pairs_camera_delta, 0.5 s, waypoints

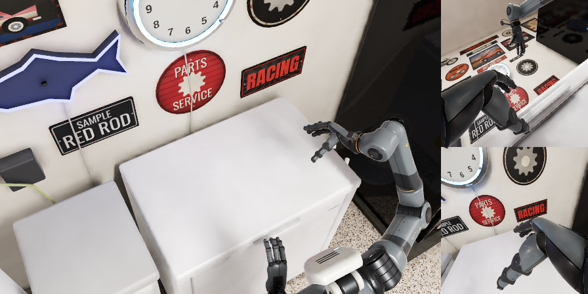R 288 -11 1330, -75 42 50, -2 -78 63, 96, tips 17 -13 122, 29 106 123, 6 107 125, -18 107 121. L 183 361 1467, -18 -57 80, -7 82 57, 80, tips 17 2 124, 28 -94 125, 6 -96 125, -17 -96 121. Camera 1599, 0 -61 -80

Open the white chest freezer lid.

R: position x=-14 y=+7 z=-68 rotation rx=+13.6 ry=+1.6 rz=-3.9 | L: position x=-4 y=+3 z=+16 rotation rx=+8.3 ry=-3.0 rz=-8.1 grip=-25 thumb thumb_x=+0 thumb_y=-16 thumb_z=+0 index index_x=-1 index_y=+13 index_z=+0 middle middle_x=+0 middle_y=+11 middle_z=+0 ring ring_x=+1 ring_y=+16 ring_z=+0
